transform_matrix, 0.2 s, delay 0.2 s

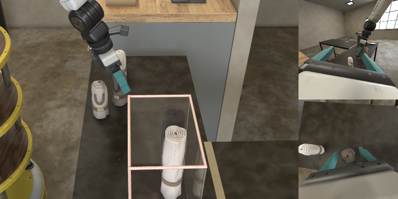R 664 -99 82, 34 13 -93, 34 -94 0, 80. L 547 220 238, 59 -81 -7, -78 -55 -29, 110. Camera 694 -1105 770, 5 80 -60, 100 -5 2
right matrix: 0.877 0.343 0.338 0.664 0.318 -0.939 0.127 -0.099 0.361 -0.003 -0.933 0.082; gripper: 0.080
left matrix: -0.198 -0.784 0.588 0.547 -0.228 -0.547 -0.806 0.220 0.953 -0.294 -0.070 0.238; gripper: 0.110

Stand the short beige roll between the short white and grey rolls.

right matrix: 0.876 0.343 0.339 0.658 0.318 -0.939 0.128 -0.102 0.362 -0.004 -0.932 0.100
left matrix: -0.199 -0.784 0.588 0.547 -0.229 -0.547 -0.806 0.220 0.953 -0.295 -0.071 0.238
